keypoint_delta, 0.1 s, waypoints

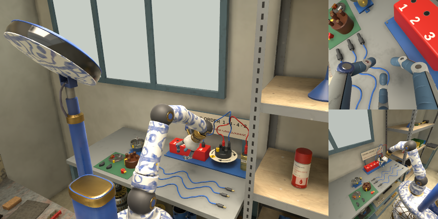R 66 760 1303, -43 79 44, 88 47 2, 36, tips 0 -26 147, 23 13 147, -22 13 146. Base. Camera 879, -2 36 93, 100 5 0

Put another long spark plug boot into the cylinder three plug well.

R451554508463447510440486481t500500500i500500500m500500500 B500500500
